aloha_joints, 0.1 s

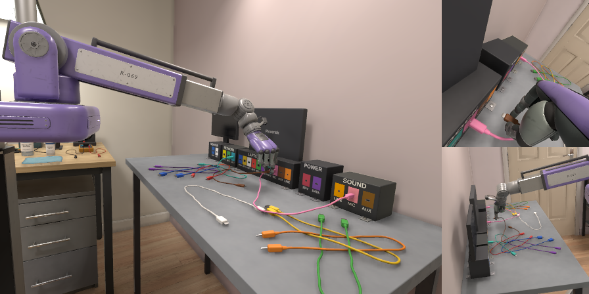R joints -1 78 107 -36 -67 95, 695 -80 64, 16 7 -98, 20 -98 -4, 0, tips 15 37 122, 16 60 122, 7 33 74, -8 29 67, -17 31 59. Torso joints 682. Base. Camera 262 -756 248, 35 93 -14, 94 -34 5
[-0.021, 1.367, 0.107, -0.627, -1.162, 1.650, 0.00, 0.015, 0.037, 0.122, 0.016, 0.060, 0.122, 0.007, 0.033, 0.074, -0.008, 0.029, 0.067, -0.017, 0.031, 0.059, 0.682, 0.000, 0.000, 0.000]

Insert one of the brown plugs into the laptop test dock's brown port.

[-0.027, 1.362, 0.111, -0.648, -1.150, 1.662, 0.01, 0.016, 0.044, 0.120, 0.017, 0.053, 0.120, 0.007, 0.033, 0.074, -0.008, 0.029, 0.065, -0.016, 0.031, 0.061, 0.682, 0.000, 0.000, 0.000]
